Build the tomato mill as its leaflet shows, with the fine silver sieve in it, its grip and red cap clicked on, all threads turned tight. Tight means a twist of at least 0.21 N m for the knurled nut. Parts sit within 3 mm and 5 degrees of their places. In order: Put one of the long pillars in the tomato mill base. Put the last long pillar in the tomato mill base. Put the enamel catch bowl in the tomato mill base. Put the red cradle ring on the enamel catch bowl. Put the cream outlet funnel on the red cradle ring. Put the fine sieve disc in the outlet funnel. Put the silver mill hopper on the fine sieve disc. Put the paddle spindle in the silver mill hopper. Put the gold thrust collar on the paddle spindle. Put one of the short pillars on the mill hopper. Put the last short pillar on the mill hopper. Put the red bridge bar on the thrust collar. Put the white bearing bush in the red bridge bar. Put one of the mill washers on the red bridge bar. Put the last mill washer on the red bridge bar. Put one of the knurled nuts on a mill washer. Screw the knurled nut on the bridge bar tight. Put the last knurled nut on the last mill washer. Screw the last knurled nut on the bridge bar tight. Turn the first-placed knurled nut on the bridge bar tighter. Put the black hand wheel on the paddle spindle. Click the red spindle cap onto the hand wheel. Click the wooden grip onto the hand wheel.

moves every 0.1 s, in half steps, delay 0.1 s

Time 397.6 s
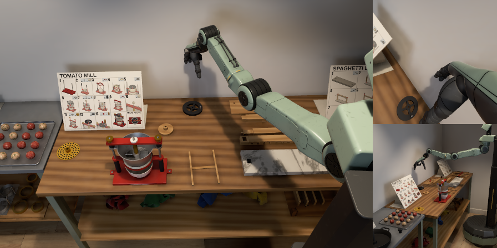C545 R503715563500600499463501593115t519487647i531625649m508626650r487548580e556675461

hold
hold
R500498500
hold
hold
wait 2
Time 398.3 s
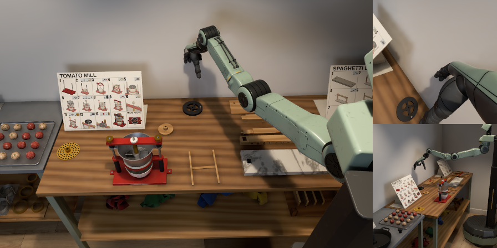C545 R503715563500600500463500593115t519487647i531625649m508626650r487548580e556676461

R500500500
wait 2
R500504500
R500512500e500514500
R500524500e500526500
R500532500e500534500
R500538500e500540500
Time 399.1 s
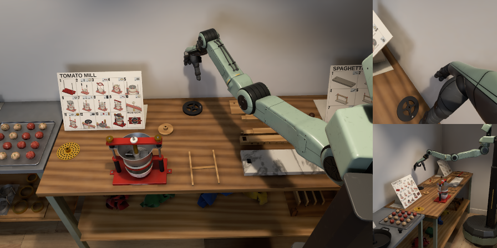C545 R503720563500600500463500593115t519487647i531625649m508626650r487548580e556681461

R500548500e500546500
R500554500e501550498
R502552501e501548498
R502548501e501546498
R500542500e500544500
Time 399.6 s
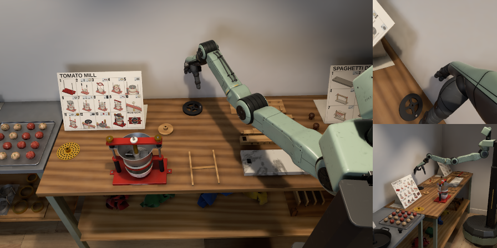C545 R503733563500600500463500593115t519487647i531625649m508626650r487548580e556691461

R501542498e500544500
R500538500e500540500
R500542500e500542500
R500544500e500544500
R500544500e500544500
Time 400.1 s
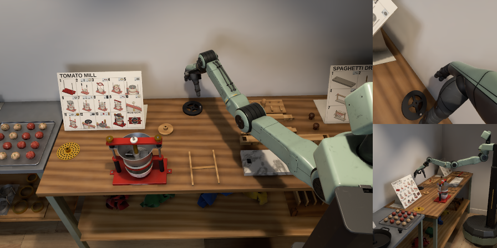C545 R503746563500600500463500593115t519487647i531625649m508626650r487548580e556706461

R500542500e500544500
R500544500e500544500
R500542500e500544500
R500542500e500544500
R500544500e500546500
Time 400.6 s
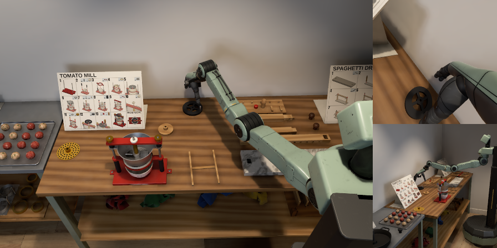C545 R503758563500600500463500593115t519487647i531625649m508626650r487548580e556718461

R501544498e500546500
R500540500e500542500
R500540500e500542500
R500536500e500542500
R500528500e500536500
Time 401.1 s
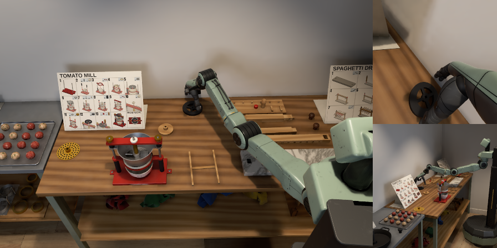C545 R503770563500600500463500593115t519487647i531625649m508626650r487548580e556730461

R500518500
R500508500
hold
hold
hold
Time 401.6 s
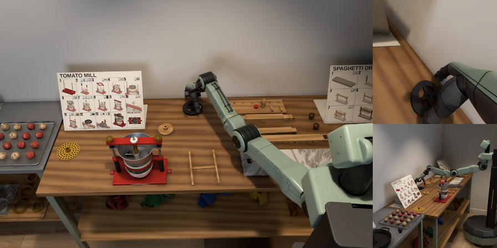C545 R503772563500600500463500593115t519487647i531625649m508626650r487548580e556732461

hold
hold
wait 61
R499514504
R497526507
R497534507
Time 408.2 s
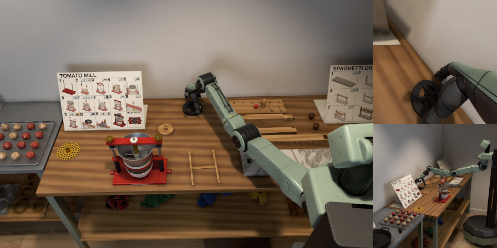C545 R502776564500600500463500593115t519487647i531625649m508626650r487548580e556731461

R500534504
R502528501
R501520498
hold
hold
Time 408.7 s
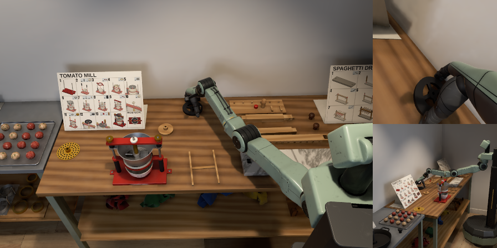C545 R502782564500600500463500593115t519487647i531625649m508626650r487548580e556733461

R500504500
hold
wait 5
Rt500506502i500496501m500499500
Rt500510502i500493501m500496500
Rt500512501i500490501m500492500
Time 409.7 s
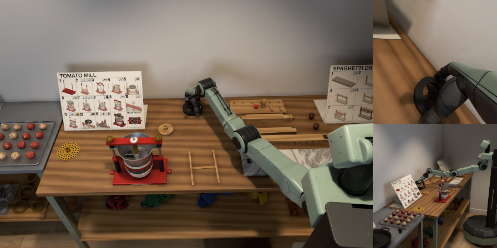C545 R502782564500600501463499593113t519491649i531621650m508625650r487548580e556734461

Rt500512500i500490500m500489500
Rt500497500i500501500m500487501
Rm500493500
Rt501508501i500496501m500498501r500500499
Rt501519502i500492501m500499501r500500497
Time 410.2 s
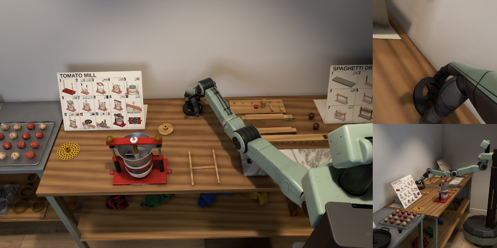C545 R502782564500600501463499593107t519492649i531619650m508618649r487548580e556734461

R501502498t500523501i500490501m500496501r500500496
R501490498t500519501m500494500
R502472494t500516501i499490501r500500497
R506460490m500492500r500500497
R509458482r500500497
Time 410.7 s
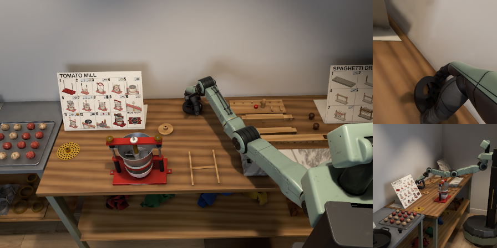C545 R503777563500600500463500593103t519496649i531618650m508619650r487549574e556736461

R508472486r500500497
Rr500501497
hold
Rr500501497
R501496498
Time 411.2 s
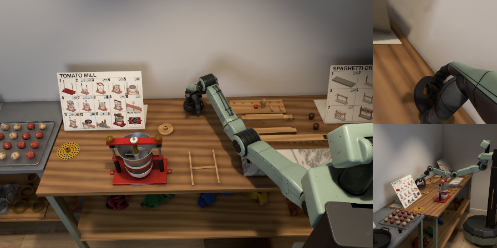C545 R504774561500600500463500593103t519496648i531618649m508619650r487550570e557738460

hold
R500498500r500501498
R500492500
R500480500e500484500
R500468500e500470500
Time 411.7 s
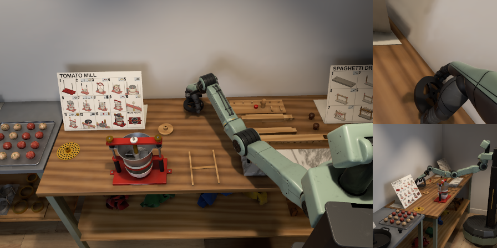C545 R504772561500600500463500593103t519496648i531618649m508619650r487551567e557736460

R500460500e500462500
R503454499e500460500
R503452499e500458500
R500454500e500456500
R500462500e500460500
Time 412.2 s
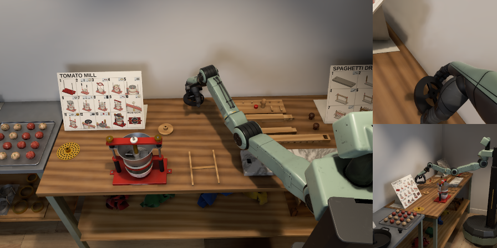C545 R504761561500600500463500593103t519496648i531618649m508619650r487551567e557727460

R500462500e500462500
R500462500e500464500
R501462498e500466500
R501464498e500464500
R500460500e500460500
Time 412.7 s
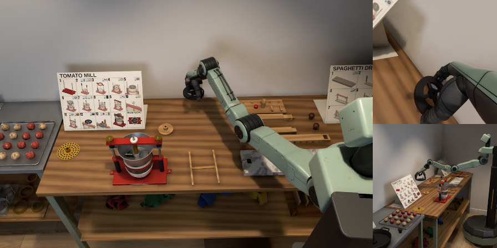C545 R504749561500600500463500593103t519496648i531618649m508619650r487551567e556715460

R500462500e500460500
R500460500e500460500
R500460500e500462500
R501462498e500464500
R501462498e500462500
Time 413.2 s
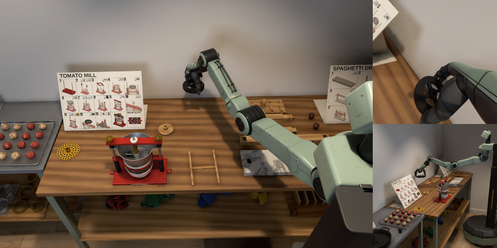C545 R504738561500600500463500593103t519496648i531618649m508619650r487551567e556704460

R500458500e500458500
R500460500e500460500
R500460500e500462500
R502462501e500464500
R502464501t499516502i499490502m501493501r499501500e500466500
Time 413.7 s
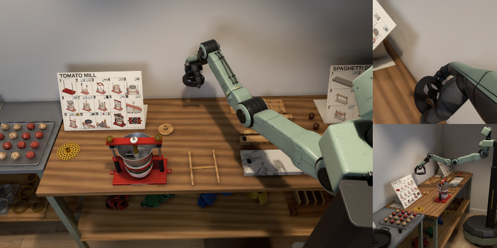C545 R504729561500600500463500593103t519496648i531618649m508619650r487551567e556695460

R501468498e500468500
R501468498e501466498
R500474500e501468498
R500484500e501480498
hold
